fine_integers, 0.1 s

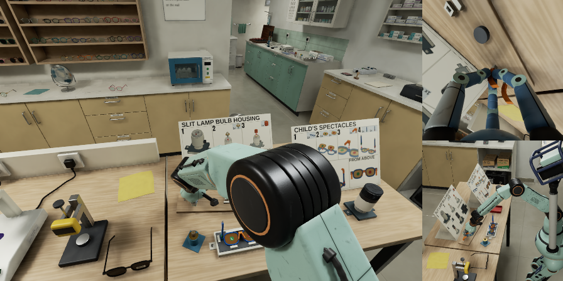R 567 316 47, 44 0 -90, -45 86 -22, 5, tips 0 -13 147, 6 4 147, -10 6 147. Base. Camera 60 217 659, 83 6 -56, 8 -100 0
56699,31564,4748,-7050,26026,-1587,550,0,-1273,14701,638,360,14716,-1043,632,14739,0,0,0

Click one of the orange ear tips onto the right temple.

56686,31566,4769,-7050,26026,-1587,0,0,27,14101,-662,-440,13716,657,-368,13739,3,-2,0
